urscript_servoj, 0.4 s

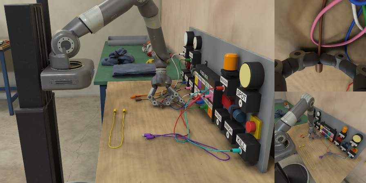R joints -11 52 22 105 -64 56 65, 516 161 7, -2 -34 -94, 98 -20 6, 0, tips 0 -15 157, 30 121 161, 0 9 158, -30 121 160. Torso joints 797. Base. Camera 294 -1254 573, 6 95 -32, 100 -7 -1
servoj([-0.1887, 0.9090, 0.3894, 1.8325, -1.1242, 0.9802, 1.1380])
rq_move(254)
set_thumb([0.000, -0.015, 0.157])
set_index([0.030, 0.121, 0.161])
set_middle([0.000, 0.009, 0.158])
set_ring([-0.030, 0.121, 0.160])
set_torso([0.797])
set_base([0.000, 0.000, 0.0000])

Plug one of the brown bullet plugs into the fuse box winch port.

servoj([-0.1877, 0.7689, 0.4371, 1.9465, -1.1218, 0.9885, 1.0341])
rq_move(255)
set_thumb([0.000, -0.011, 0.155])
set_index([0.030, 0.107, 0.170])
set_middle([0.000, 0.002, 0.156])
set_ring([-0.030, 0.109, 0.169])
set_base([0.000, 0.000, 0.0003])
